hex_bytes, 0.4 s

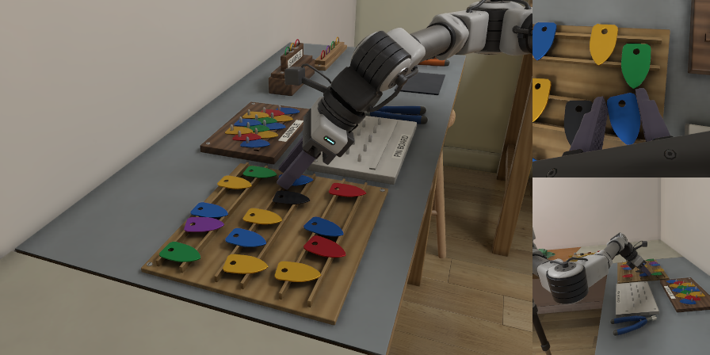R 18 398 698, -59 80 5, 8 0 100, 34. Camera 1230, -2 50 86, 100 4 0

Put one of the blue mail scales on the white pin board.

83B80B79E7F780380BBAD
